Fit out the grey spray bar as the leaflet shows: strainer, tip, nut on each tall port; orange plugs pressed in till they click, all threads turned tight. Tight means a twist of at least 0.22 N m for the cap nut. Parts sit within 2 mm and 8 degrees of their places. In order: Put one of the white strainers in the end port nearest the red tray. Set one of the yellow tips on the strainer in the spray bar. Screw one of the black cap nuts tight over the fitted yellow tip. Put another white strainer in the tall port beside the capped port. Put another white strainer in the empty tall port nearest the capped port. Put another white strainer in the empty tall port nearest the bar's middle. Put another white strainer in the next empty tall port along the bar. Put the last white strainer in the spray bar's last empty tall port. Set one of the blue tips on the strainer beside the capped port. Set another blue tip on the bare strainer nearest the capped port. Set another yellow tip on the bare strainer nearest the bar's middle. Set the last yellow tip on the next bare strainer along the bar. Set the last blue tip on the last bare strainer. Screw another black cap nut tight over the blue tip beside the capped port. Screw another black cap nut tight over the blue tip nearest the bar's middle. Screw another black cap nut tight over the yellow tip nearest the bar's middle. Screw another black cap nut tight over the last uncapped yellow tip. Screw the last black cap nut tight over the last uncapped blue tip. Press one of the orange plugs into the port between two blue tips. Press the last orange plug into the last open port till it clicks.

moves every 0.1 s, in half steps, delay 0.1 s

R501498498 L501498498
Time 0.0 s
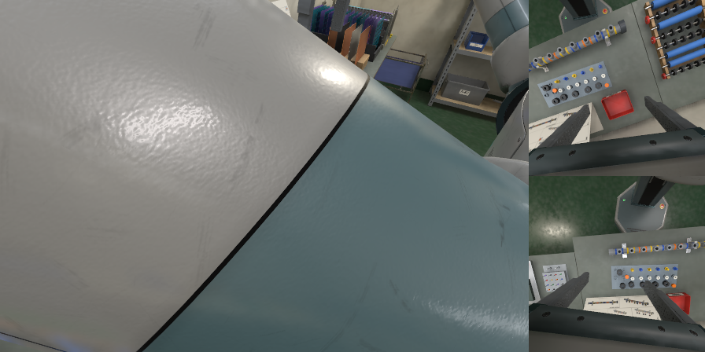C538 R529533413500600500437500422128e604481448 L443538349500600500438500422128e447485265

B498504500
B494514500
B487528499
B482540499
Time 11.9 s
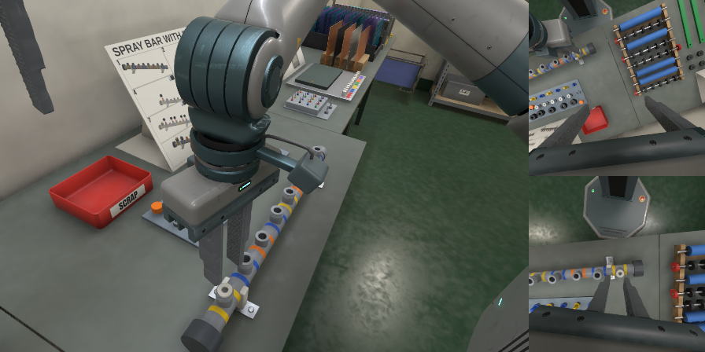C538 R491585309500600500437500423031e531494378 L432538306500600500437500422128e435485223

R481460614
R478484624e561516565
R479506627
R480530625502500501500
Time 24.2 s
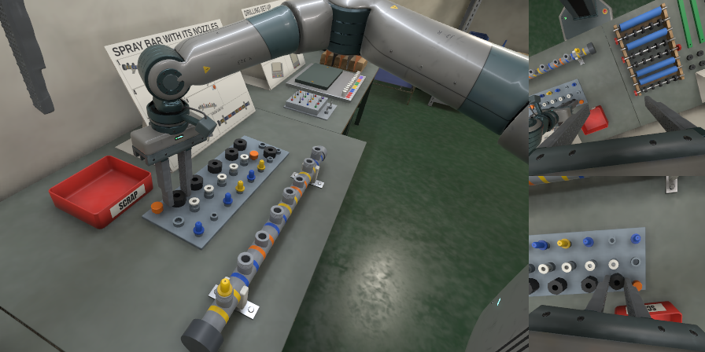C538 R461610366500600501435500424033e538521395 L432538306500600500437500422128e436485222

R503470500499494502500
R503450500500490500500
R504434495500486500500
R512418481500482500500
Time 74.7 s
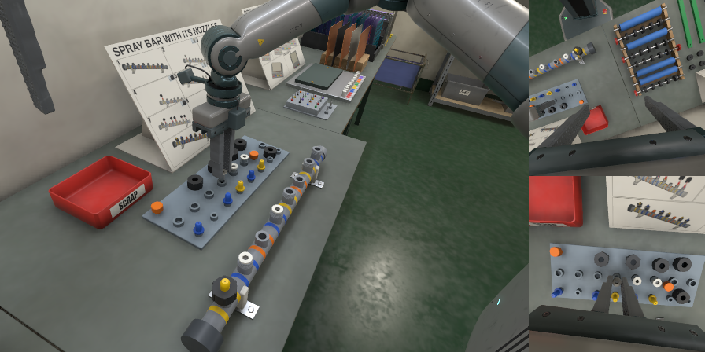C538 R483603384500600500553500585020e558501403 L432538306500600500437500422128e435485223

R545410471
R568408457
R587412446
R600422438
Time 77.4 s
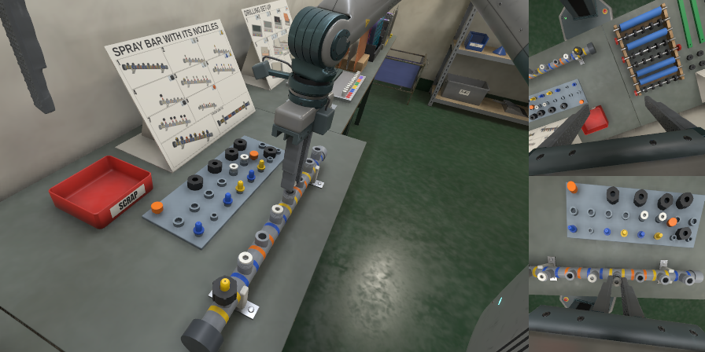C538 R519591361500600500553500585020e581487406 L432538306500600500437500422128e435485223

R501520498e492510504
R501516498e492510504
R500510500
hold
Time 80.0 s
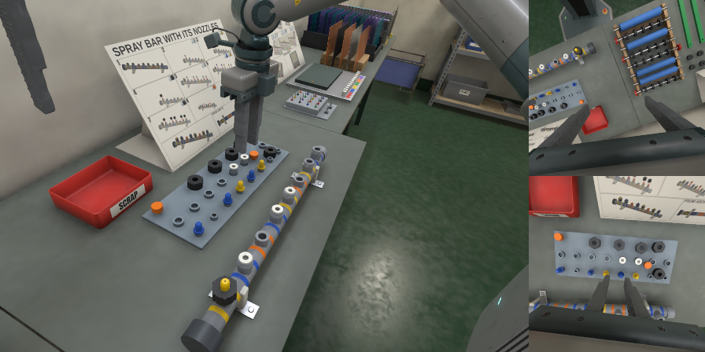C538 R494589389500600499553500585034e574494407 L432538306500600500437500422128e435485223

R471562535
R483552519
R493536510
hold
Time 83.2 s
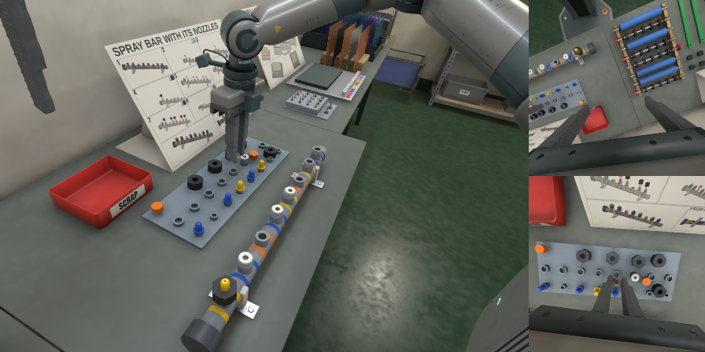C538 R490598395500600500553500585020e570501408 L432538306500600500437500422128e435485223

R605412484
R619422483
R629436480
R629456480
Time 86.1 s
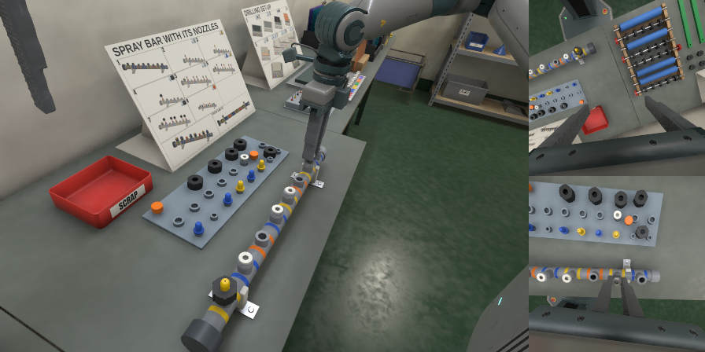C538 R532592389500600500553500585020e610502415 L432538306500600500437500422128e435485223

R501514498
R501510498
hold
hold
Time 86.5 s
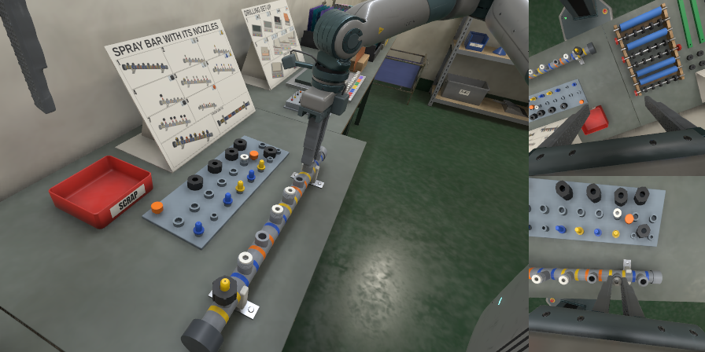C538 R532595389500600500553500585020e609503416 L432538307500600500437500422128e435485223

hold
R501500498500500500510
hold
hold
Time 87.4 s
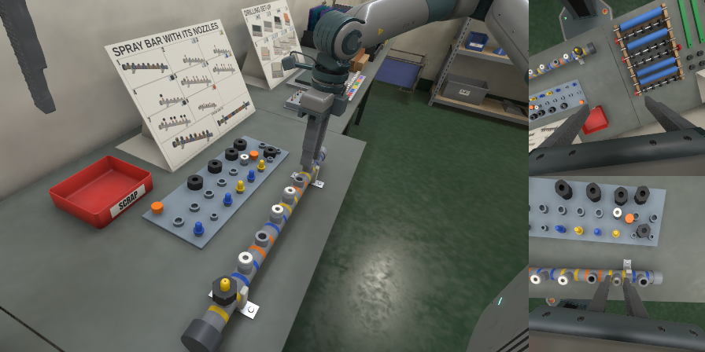C538 R532595389500600500553500585030e609503415 L432538307500600500437500422128e435485223

R481442505
R459438517
R435442529500500500504
R410462539e422478491
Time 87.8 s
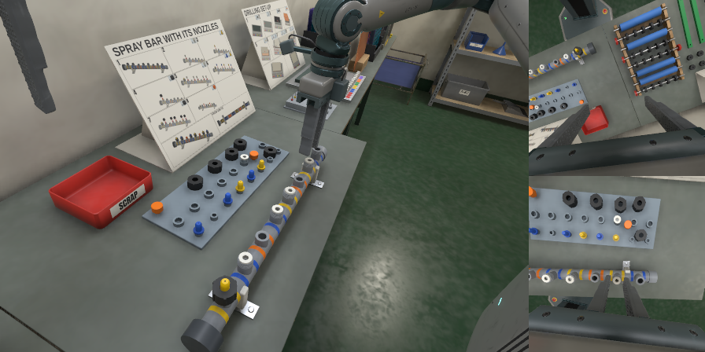C538 R529586390500600500554500584030e609499414 L432538306500600500437500422128e435485223

R395486546e403490492
R388518548e395504493
R392542546
R404560543
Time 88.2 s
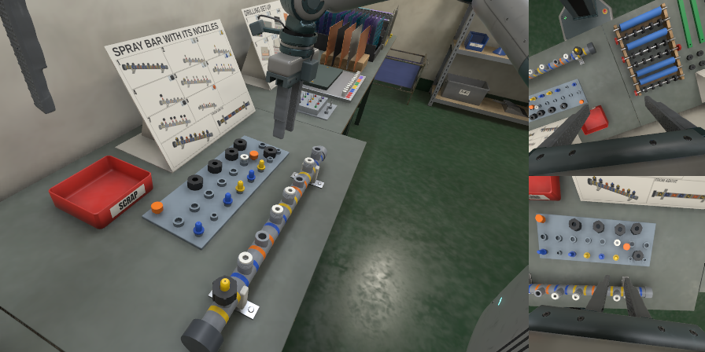C538 R513583397500600499554500584034e595496413 L432538306500600500437500422128e435485223

R418568538
R435568529
R453562522
R470552513
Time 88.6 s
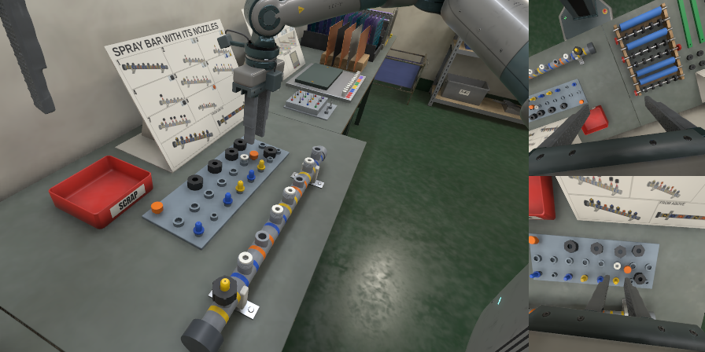C538 R499593404501600499553500585034e580503412 L432538307500600500437500422128e435485223

R485540506
R495524504
hold
hold
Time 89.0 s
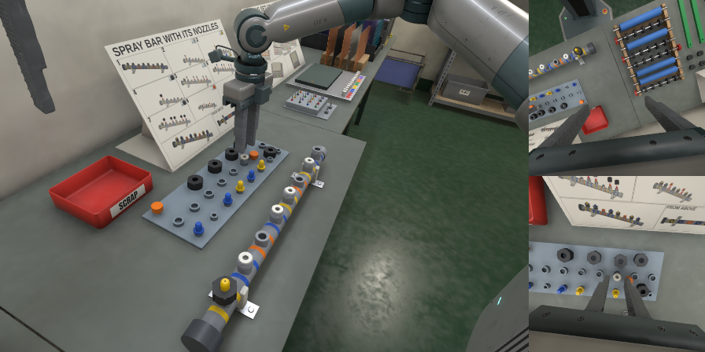C538 R495601406500600500553500585034e576507412 L432538306500600500437500422128e435485222

hold
R502508497
R502516497
R502524497
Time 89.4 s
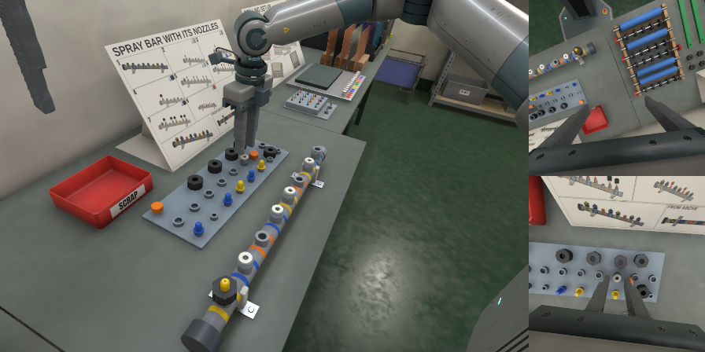C538 R495602406500600500553500584034e576507412 L432538306500600500437500422128e435485222

R501526498
R501524498
R501520498
R501514498
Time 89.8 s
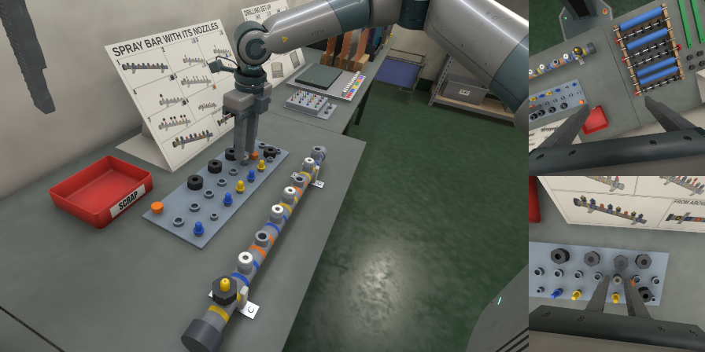C538 R495606406500600500553500585034e575510413 L432538306500600500437500422128e435485223

R501508498
R503504500
hold
R503502500500500500466
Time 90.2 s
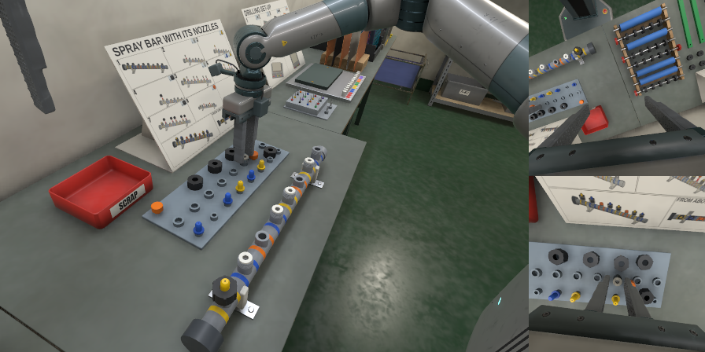C538 R495608406500600500553500585034e575511413 L432538306500600500437500422128e435485223

hold
hold
hold
hold
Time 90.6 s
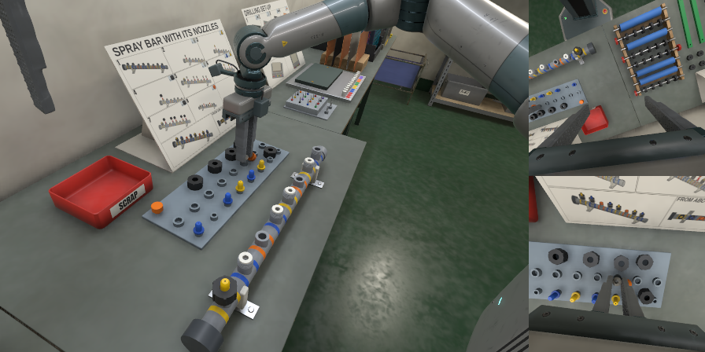C538 R495608405500600500553500585020e575511413 L432538306500600500437500422128e435485222

hold
R502486501
R503472500
R503448500e505472494
R510430497
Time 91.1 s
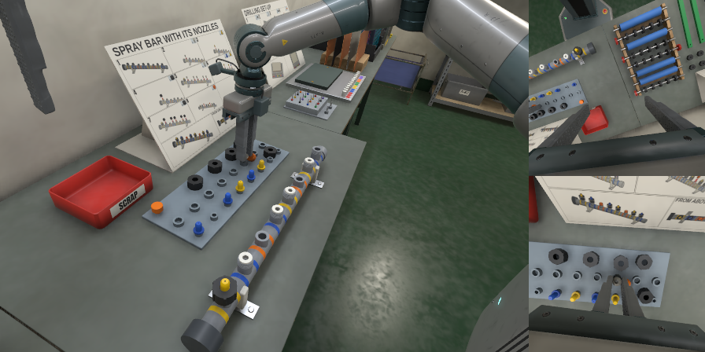C538 R495607406500600500553500585020e575510413 L432538306500600500437500422128e435485223

R531414496
R556408495
R583408493
R606412493
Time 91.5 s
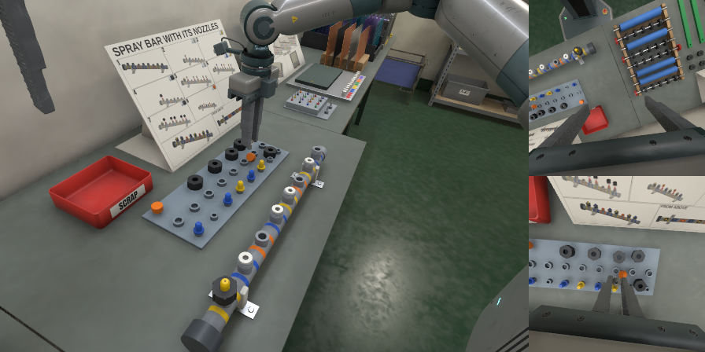C538 R499594405499600500553500585020e581503413 L432538306500600500437500422128e435485223

R623422491e618468504
R631436489
R631456489
R624476489
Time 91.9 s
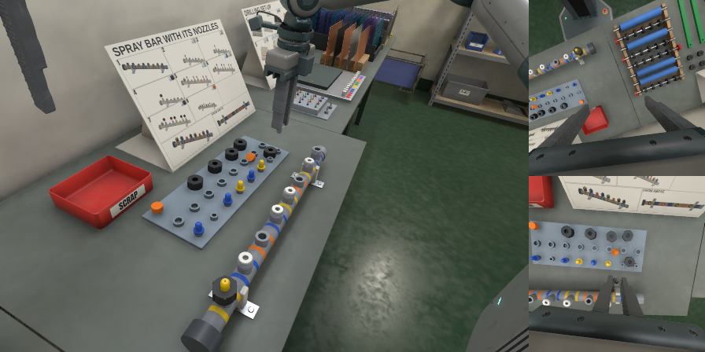C538 R517581404499600501553500585020e601498414 L432538306500600500437500422128e435485223

R606500490
R584520491
R555530494
R534532495
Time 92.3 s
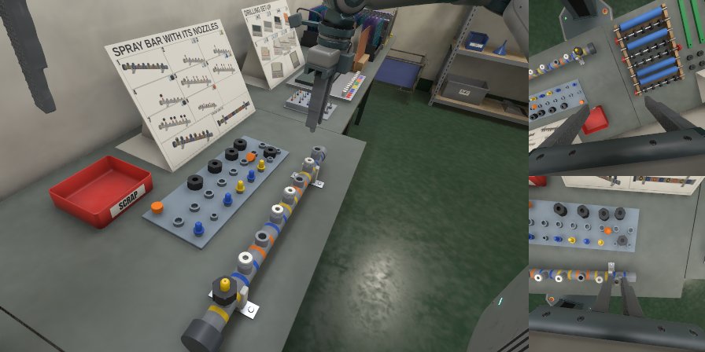C538 R536580403499600500553500585020e621502414 L432538306500600500437500422128e435485223

hold
R507510498
R502502497
hold
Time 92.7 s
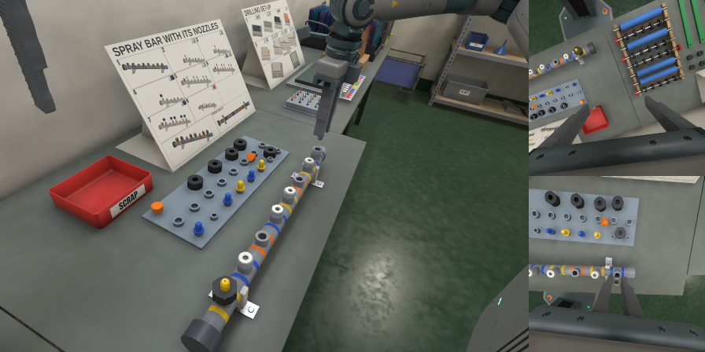C538 R539584403500600500553500585020e623504414 L432538307500600500437500422128e435485223

hold
hold
R501510498
R501522498
R501528498e494522508
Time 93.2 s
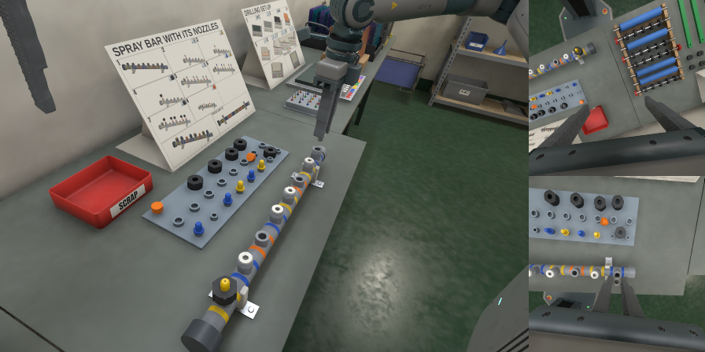C538 R539585403500600500553500585020e623504414 L432538307500600500437500422128e435485223

R500528500e496526509
R500522500
R501520498
R501520498
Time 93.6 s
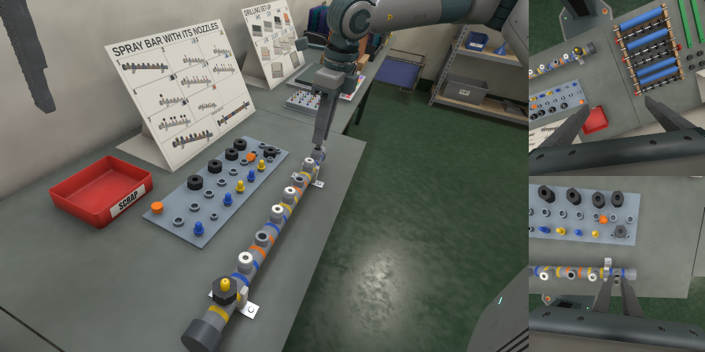C538 R539589403500600500553500585020e622507416 L432538307500600500437500422128e435485223

R501520498
R501520498
R501518498
R501514498
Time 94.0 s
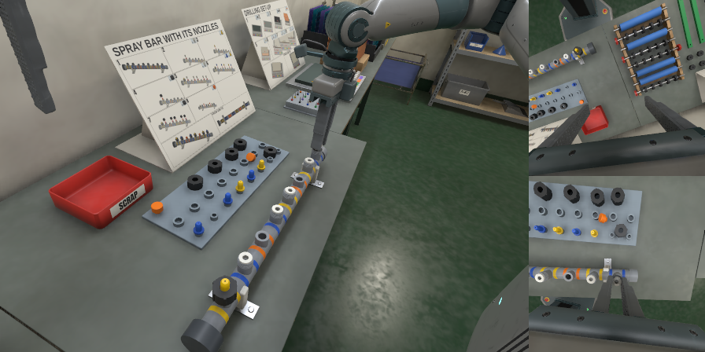C538 R539593403500600500553501585020e622509416 L432538306500600500437500422128e435485223

R501510498
hold
hold
hold
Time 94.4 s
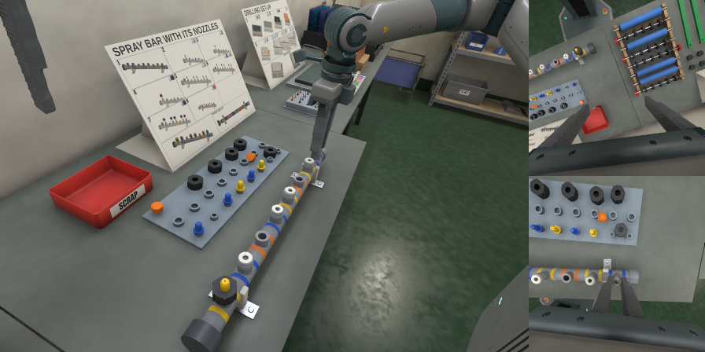C538 R539595403500600500553500585020e622510416 L432538306500600500437500422128e435485223

R501500498500500500510
hold
hold
hold
R501490498
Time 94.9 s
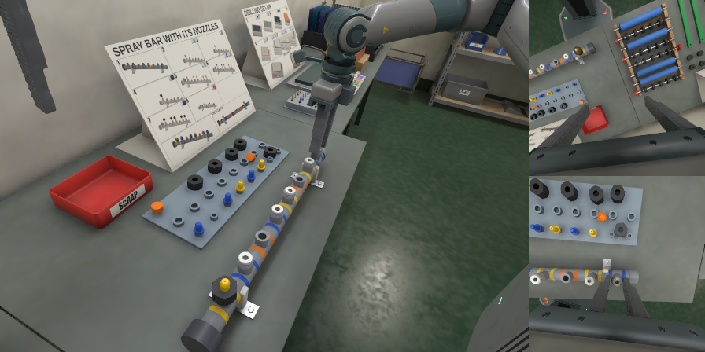C538 R539595403500600500553500585030e621510416 L432538307500600500437500422128e435485223

R501478498
R498462496
R493446490
R477436477
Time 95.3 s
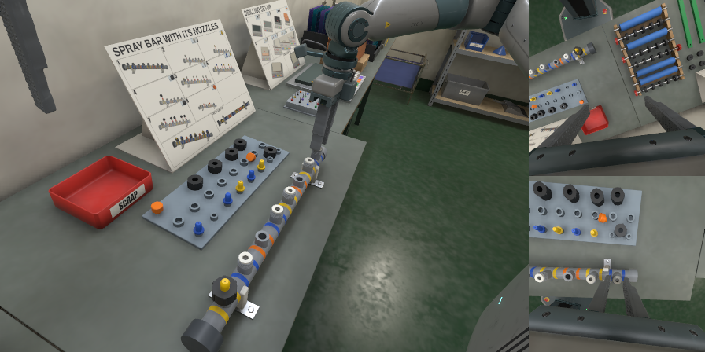C538 R539591403500600500553500585030e622509416 L432538307500600500437500422128e435485223

R459434458e448454493
R436438441500500500496e422446491
R421448425e397442487
R410462414
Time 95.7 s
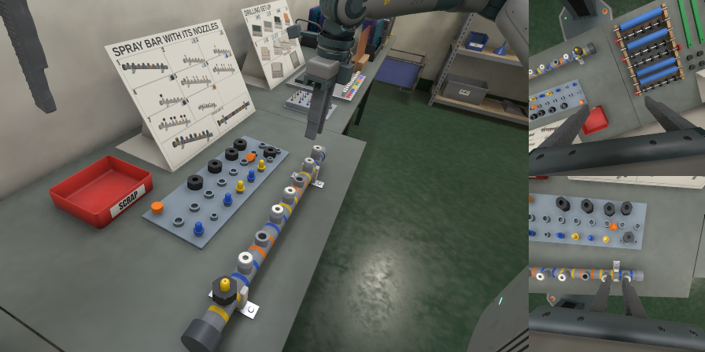C538 R532581396500600500553500585026e616503415 L432538307500600500437500422128e435485223

R405474407
R402484408
R402490408e367468469
R400496406
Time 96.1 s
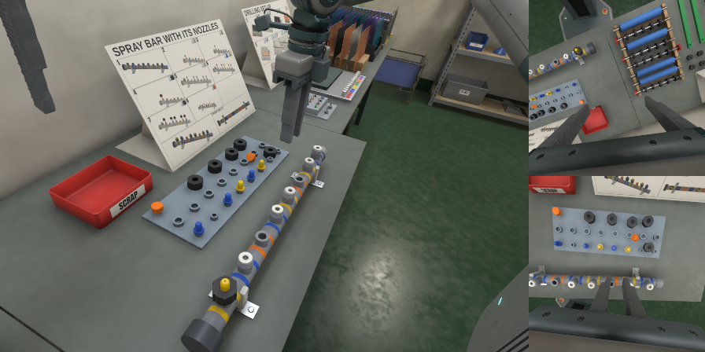C538 R516577382500600500553500585026e597495412 L432538306500600500437500422128e435485223

R402502405
R403512406
R402522408
R405534410e373508449
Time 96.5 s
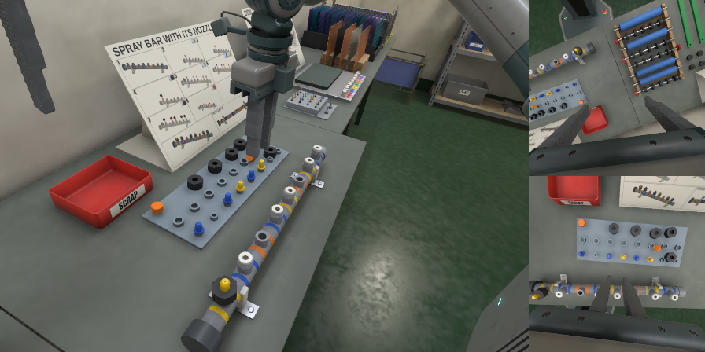C538 R499578366500600500553500585026e575491406 L432538306500600500437500422128e435485223

R407544414e376514445
R415554420
R425562427
R441566442
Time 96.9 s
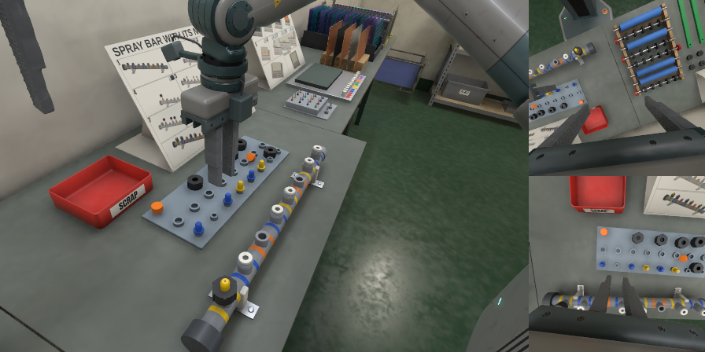C538 R484586353501600500553500585026e555492397 L432538306500600500437500422128e435485223

R456564456
R471556473
R485546483
R495532494
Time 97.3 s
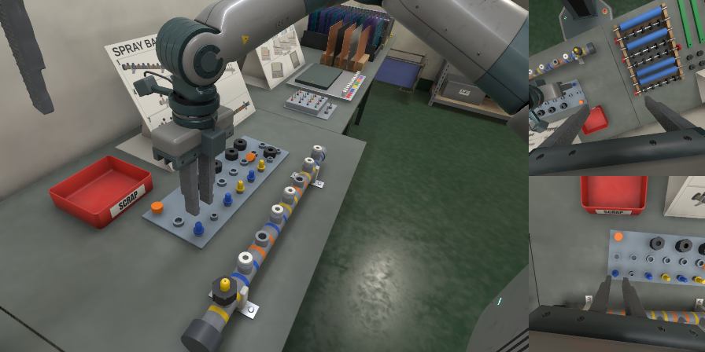C538 R476596345500600500553500585026e542499392 L431538306500600500437500422128e435485223

hold
hold
R501500498
hold
hold
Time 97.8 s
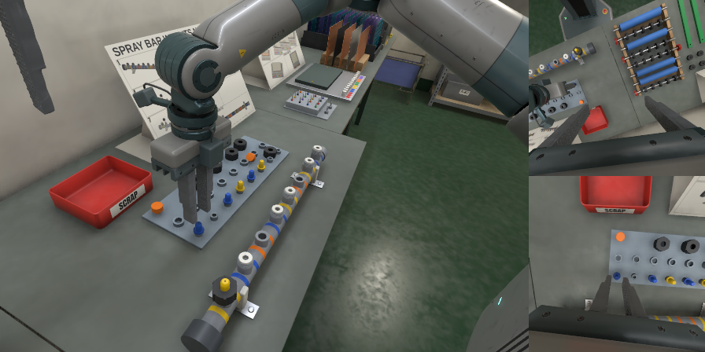C538 R476599345500600500553500585026e541501391 L432538306500600500437500422128e435485222

R503506500
R503516500
R504522498
R503526500
R503526500
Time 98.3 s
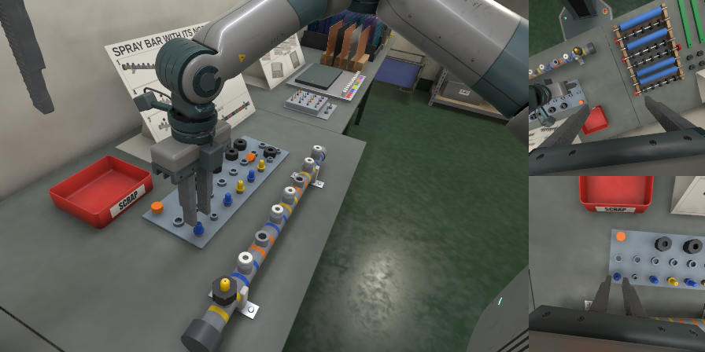C538 R476601345500600500553500585026e540502391 L432538306500600500437500422128e435485222

R503526500
R503526500
R503524500
R502520501
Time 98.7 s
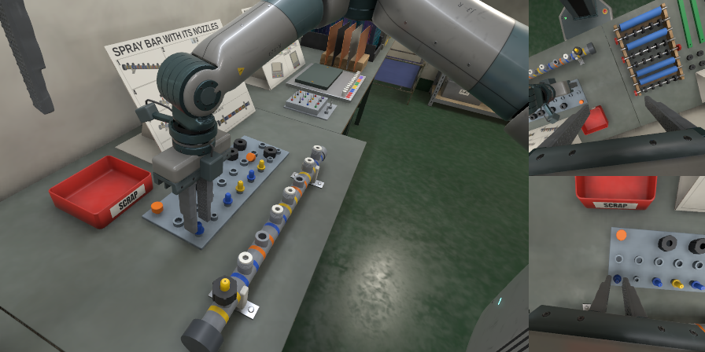C538 R476606345500600500553500585026e539505392 L432538306500600500437500422128e435485222

R502512501
R503506500
hold
hold
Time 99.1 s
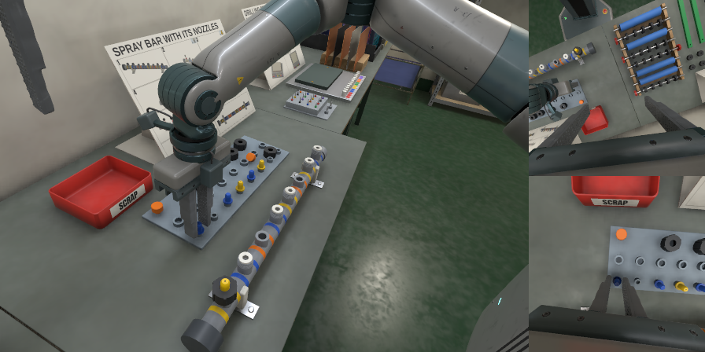C538 R476609345500600500553500585026e538507392 L432538306500600500437500422128e435485222

R502498501500500500474
hold
hold
hold
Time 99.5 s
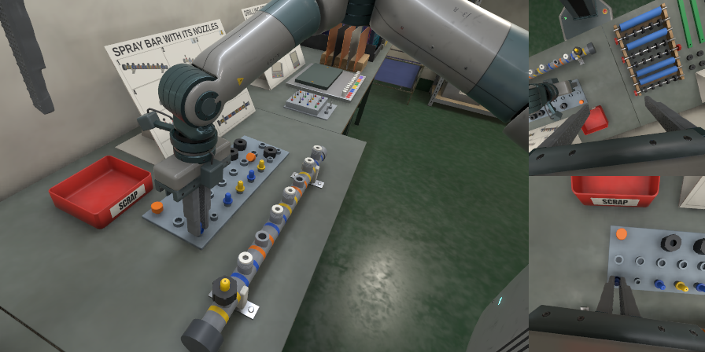C538 R476609345500600500553500585012e538507392 L432538306500600500437500422128e435485222

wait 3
R503498500
hold
hold
R503486500
R503474500
R503454500
R505440496e510462493
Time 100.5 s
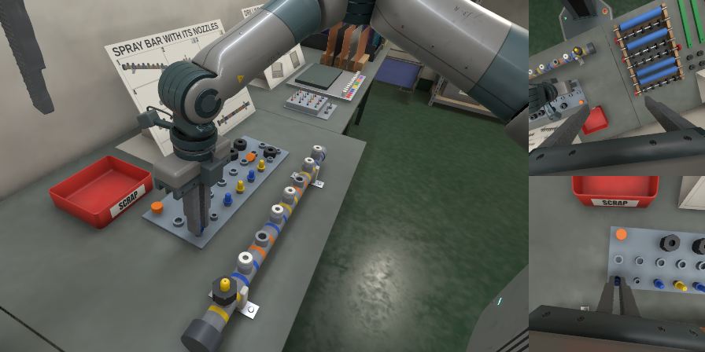C538 R476607345500600500553500585012e539505392 L432538306500600500437500422128e435485222

R515426487e514452491
R528418473
R541414456
R552414442
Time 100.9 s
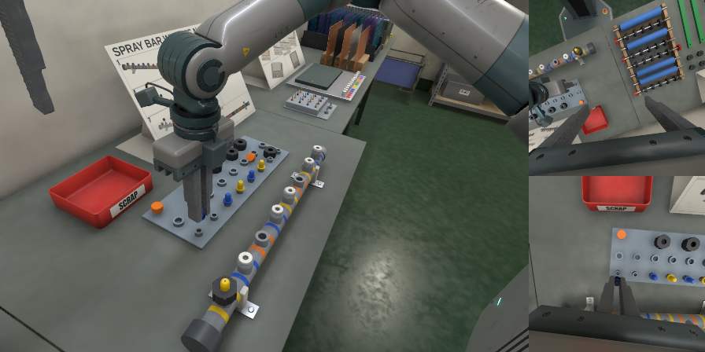C538 R478597343500600500553500584012e542498391 L432538306500600500437500422128e435485222

R562418432
R569426427
R571444423
R567462425
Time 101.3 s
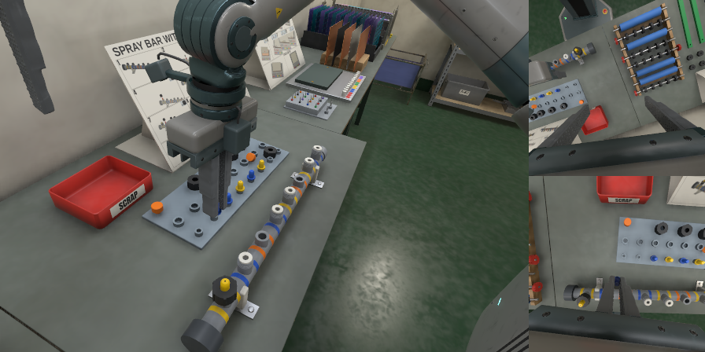C538 R486583333499600500553500585012e545488388 L432538306500600500437500422128e435485223

R560486435
R548504446
R535518464
R521522479
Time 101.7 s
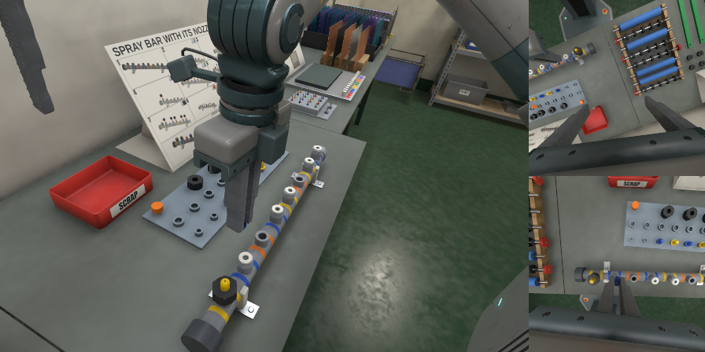C538 R496579322499600500553500585012e545482384 L432538306500600500437500422128e435485223

Re491504496
hold
R504502498
hold
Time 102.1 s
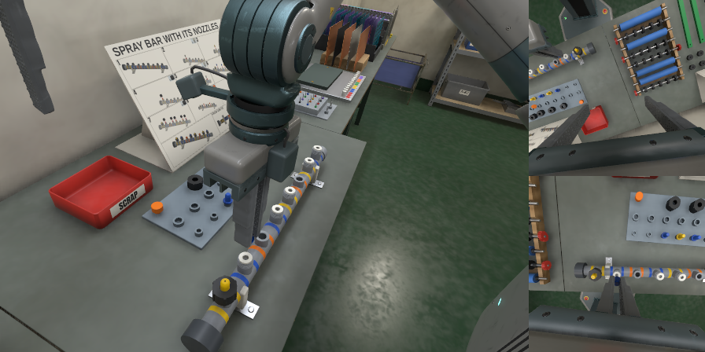C538 R499582319500600500553500585012e544482383 L432538306500600500437500422128e435485223

R503500500
hold
R502506501
R502520501
R502532501
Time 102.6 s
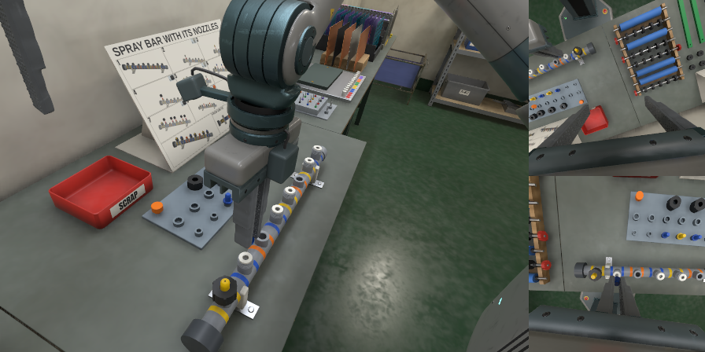C538 R499583319500600500553500585012e544482383 L432538306500600500437500422128e435485223

R503536500
R503534500
R503528500
R503522500
